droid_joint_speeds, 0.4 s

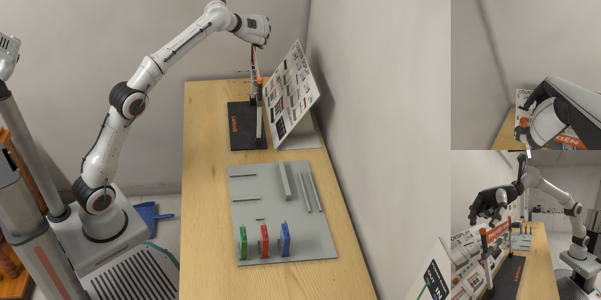R joints -4 29 44 -16 62 36, 864 115 356, 39 52 -76, 82 -57 3, 31, tips 21 30 177, 22 103 178, 9 61 105, -14 57 94, -30 55 85. Torso joints 348. Base. Camera -112 -1056 1168, 42 60 -68, 80 -60 -3

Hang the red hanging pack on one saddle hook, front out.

[0.03, -0.15, 0.18, -0.28, -0.34, 0.14, 0.66, 0.000, -0.012, 0.000, 0.000, 0.009, 0.000, 0.000, 0.000, 0.000, 0.000, 0.000, 0.000, 0.000, 0.000, 0.000, 0.000, 0.000, 0.000, 0.000]
